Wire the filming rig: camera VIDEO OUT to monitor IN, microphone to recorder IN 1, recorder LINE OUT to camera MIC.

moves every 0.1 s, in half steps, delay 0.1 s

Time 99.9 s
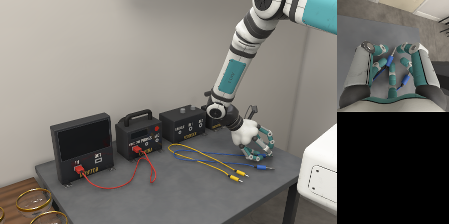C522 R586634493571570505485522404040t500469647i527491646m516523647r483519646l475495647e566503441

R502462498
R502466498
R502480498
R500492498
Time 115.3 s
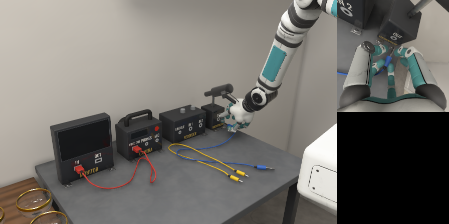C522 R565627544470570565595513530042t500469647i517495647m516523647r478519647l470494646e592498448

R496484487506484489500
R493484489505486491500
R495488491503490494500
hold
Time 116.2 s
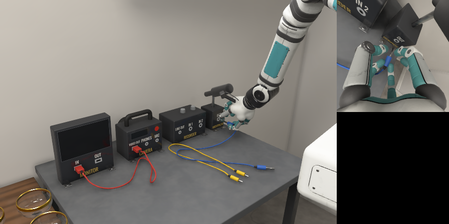C522 R564624543468569564591505540042t500469647i517495647m516523647r478519647l470494646e592495447

R483498518
R486498514
R491496509500498500500
R493496505
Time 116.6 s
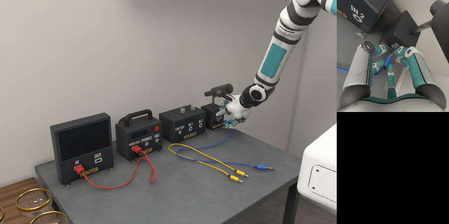C522 R561624546466569564590505543042t500469647i517495647m516523647r478519647l470494646e591497448

R496498503
R496498503
R498498502
hold
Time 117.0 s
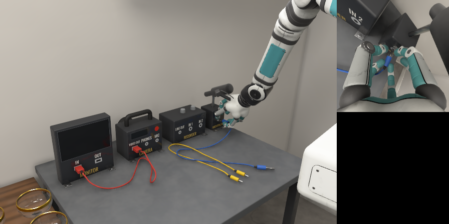C522 R560624547466570563590505543042t500469647i517495647m516523647r478519647l470494646e591498448

hold
R498496498503500496500
R496498499505500495500
R494498499507500493500
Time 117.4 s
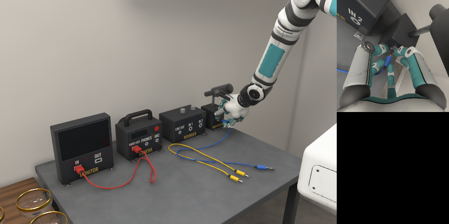C522 R559624548468569564590502543042t500469647i517495647m516523647r478519647l470494646e590498448

R496498499507500493500
R496496499507500493500
R496498499505500493500
R496498499505500493500
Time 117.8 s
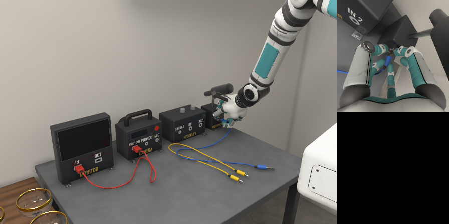C522 R558624548471568568590495543042t500469647i517495647m516523647r478519647l470494646e588498447

R496498499505500493500
R498498500505500495500
hold
hold
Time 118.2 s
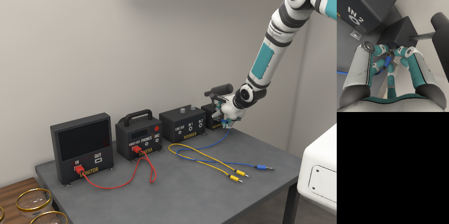C522 R558624548474567569590491543043t500469647i517495647m516523647r478519647l470494646e587499447

hold
R502496500503500508500r499496499l502504499
R502496498504498515500r500499500l501500500
R504496497506498517500t500499500i501500500m500501500r500501500l499500500
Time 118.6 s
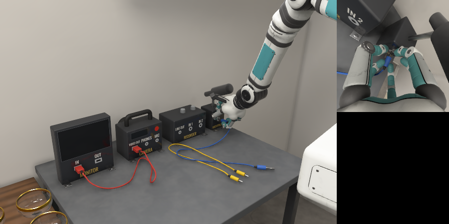C522 R558624548470565570590495543043t500469647i517495647m516523647r478519647l469494647e588499448

R504498497508496519500m501501500
R504498497507496521500r499500500
R507500495507498521500t500501500
R507504495507498521500t500502500
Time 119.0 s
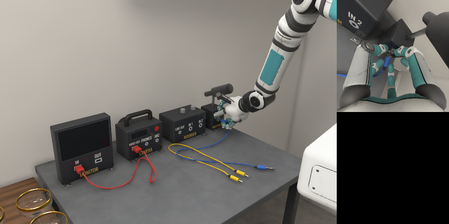C522 R559624548460556573589506545045t500469647i518495647m517524647r478520647l468493647e592502449

R507508493507496523500
R509512491507496523500r499499499l501501499
R509516491509496523500
R511520491509496525500
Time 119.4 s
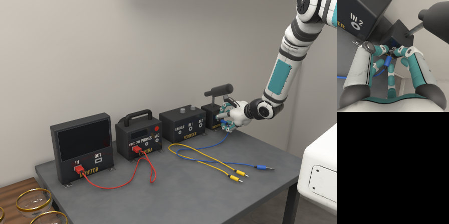C522 R560626547450544574586518548044t500470647i518495647m517524647r477520647l469494646e596509451

R509518491509496525500
R509514493507496521500i503499500r502502500l501499500
R507512493506498515500i506498500r504503500l503498501
Ri509497500r504504500l504497501
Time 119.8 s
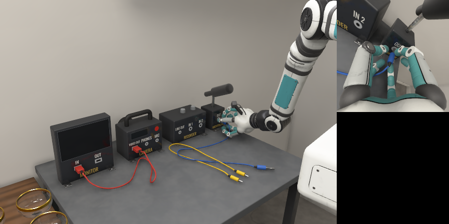C522 R562629546442532575581529551043t500470647i520494646m517524647r479521647l471493646e600519452

R501500496502500502500r503503500l503497501
Ri505498500r502502500
R500498498l500499500
Rt500502500i498500500m499498500r502499500l502501500
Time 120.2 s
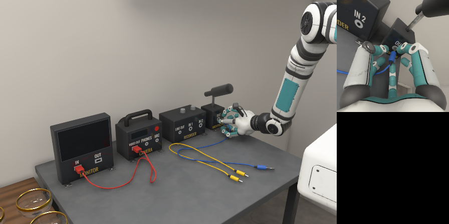C522 R562630546441531575581529551043t500471647i528491646m517524647r482524647l473490647e600519452

Rt500505500i496501500m497495500r503496500l505503500
Rt500505500r503496500
Rt500505500i495501500m496495500r503496500l505503500
Rt500505500i495501500m496495500r503496500l506502500
Rt500505500i495502500m496495500r503496500l506502500
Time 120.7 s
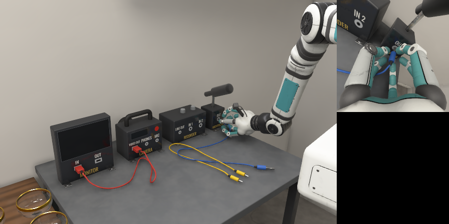C522 R562630546441531575581529551032t500476647i523492647m514519647r485520647l478493647e600519452

Rt500505500i495502500m496495500r503496500l506502500
Rt500505500i495502500m496495499r503496500l506502499
Rt500505500i495502500m496495499r503496500l506502499
Rt500505500i495502500m496495500r503496500l506502500
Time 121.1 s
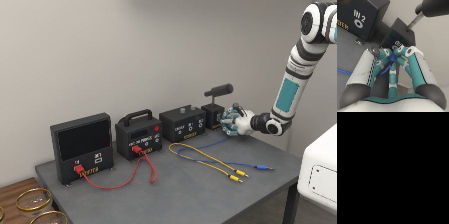C522 R562630546441531575581529551019t500483647i517494647m509513647r489515647l485495647e600519452

Rt500505500i495502500m500499500r504495500l501500500
Rt500505500i495502500m500500499r501499499l500500499
Ri494502500
Rt500505497i492502496m494492496r506492495l510504495
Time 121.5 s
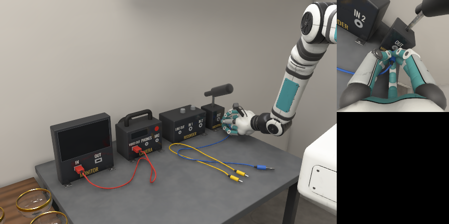C522 R562630546442531575581529551014t500488647i513496648m509512647r490514648l486495648e601519452

Rt500513491i481506487m487482488r514481487l522508487
Rt500517489i477507482m484478484r517477483l527509483
R500498500
R496498503
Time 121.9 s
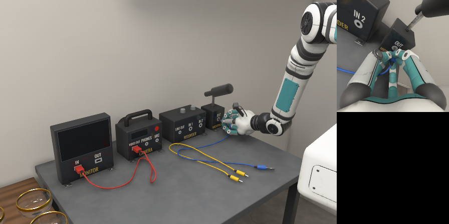C522 R562630546441531575581529551010t500489646i511497647m508510647r491512647l488495647e601519452

R490498511t500517489i476507482m484478482r517477482l526510481
R486498514t500519487i474508479m482476479r518475479l529511478
R485498518t500521485i471509476m480474476r520473476l532512475
R485498520t500522485m480474475r520473475l532512474
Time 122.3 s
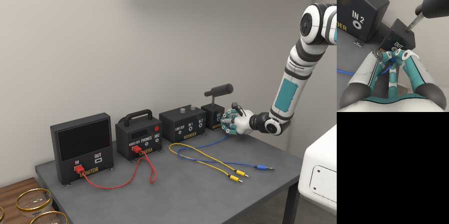C522 R560630547441531575581529551009t500489646i510497646m508509646r491512647l488495647e600521452

R481498524
R478498529
R478498531
R485498520
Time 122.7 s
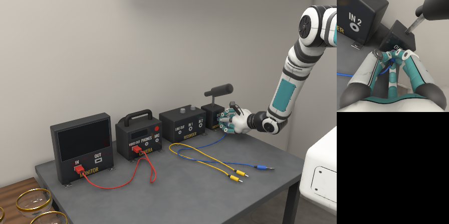C522 R558630550441531575581529551009t500489646i510497646m507509646r491511647l488494647e598522452

hold
hold
R497498508
R504498497
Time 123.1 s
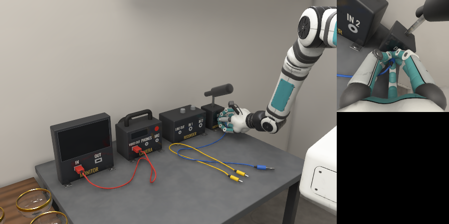C522 R558629550441531575581529551009t500489646i510497646m507509646r491511647l488494647e598522452

R505500495
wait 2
Rm481475476l531513475
Rt500513490i481506485m487483484r514482484l522510483
R503498496t500496498i501500496m499500496r502498495l501503495
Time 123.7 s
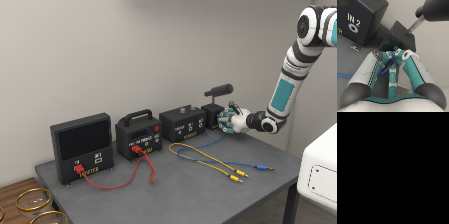C522 R559630549441531575581529551009t500489646i510497646m507509646r491511647l488494647e599521452

Rt500484500i515495500m508513500r493510499l486498499
Rt500482501i518495501m510515501r491513500l483497500
Rt500485502i517495503m510515502r491514502l483497501
Rt500494501i508498502m505507502r496507502l487497501
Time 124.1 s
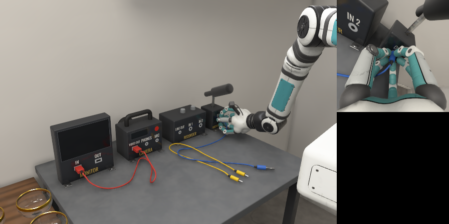C522 R559630549442531575581529551035t500473646i524492646m515520646r485520645l477492646e599521452

Rt500499501m501502501r499501501l491498501
Rt500501500i499500500
Rm499499500l497500501
R503496494
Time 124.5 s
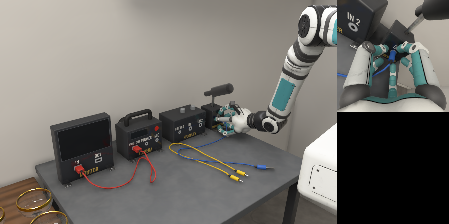C522 R559630549441531575581529551043t500470647i528491647m517524647r483524647l468490646e599521452

R510490483496500497500l500501501
R522478471491500493500l501501500
R525452463483502488500l502501500
R523432463478506483500l504501500
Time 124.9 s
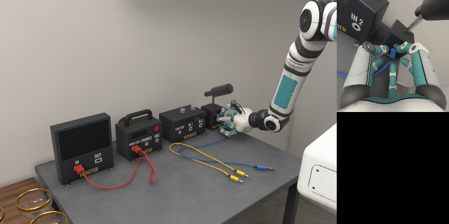C522 R562627545443537573582529549042t500471647i528491647m517524647r483523647l468490647e600510451

R514440457478520487500
R506462452482534496500l503500500
R499482447488544500500
R497492449494548501500
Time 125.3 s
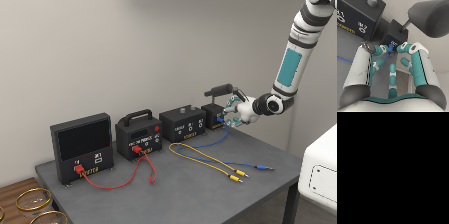C522 R565617536459551576591529530042t500471647i528491647m517524647r483523647l471491647e594491446

R497496449494548503500
R497498449494550503500
R497496449496550503500
R497498449496550501500
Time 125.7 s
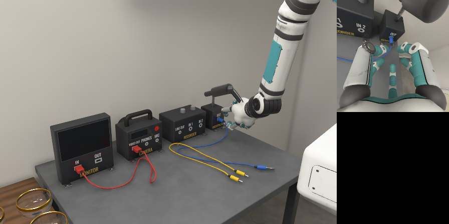C522 R565616526486554583595532495042t500471647i528491647m517524647r483523647l472491647e581486441

R498498451494550501500
R498498451494550503500
R498498453494550503500
R498498453496550503500
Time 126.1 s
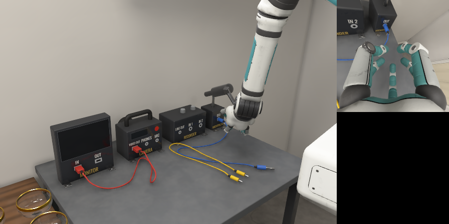C522 R566616516515558580586533461042t500471647i528491647m517524647r483523647l472491647e569483435

R496498455496550503500
R496498457494550503500
R498498457494548503500
R500498458494548503500
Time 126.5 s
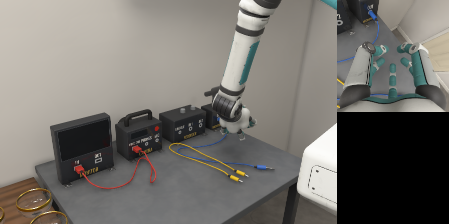C522 R566616506540562568565533432042t500471647i528491647m517524647r483523647l472491647e561483430

R500498456494550503500
R498498455494550503500
R500500456494548503500
R500502456494548503500
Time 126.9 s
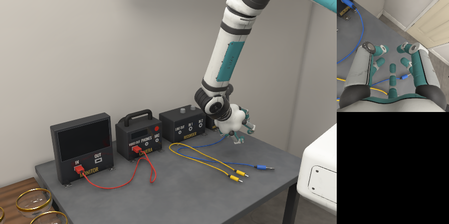C522 R566616496559565547536530412042t500471647i528491647m517524647r483523647l472491647e556485428

R502504456494548503500
R502504456494546503500
R502508458494546503500
R501510460494544503500
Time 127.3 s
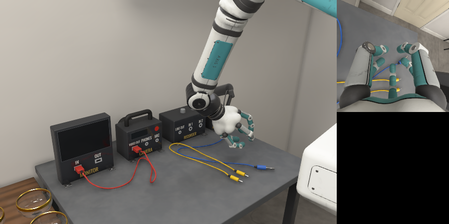C522 R566618486570569522504527404042t500471647i528491647m517524647r483523647l472491647e555489429

R503510462496542503500
R505510464496538503500
R504508472496530501500
R502504482496520501500
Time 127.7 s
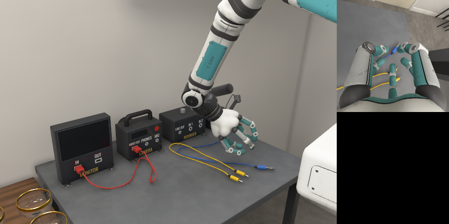C522 R566620477571570498475523406042t500471647i528491647m517524647r483523647l472491647e556492432

R501500490498512502500
hold
hold
hold
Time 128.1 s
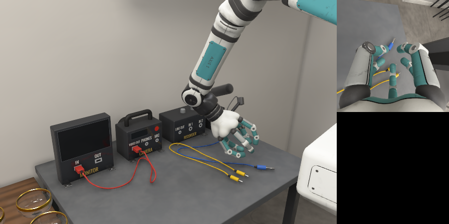C522 R566620475570571492468522408042t500471647i528491647m517524647r483523647l472491647e556493432

hold
R502500500
R504500501
R506500501
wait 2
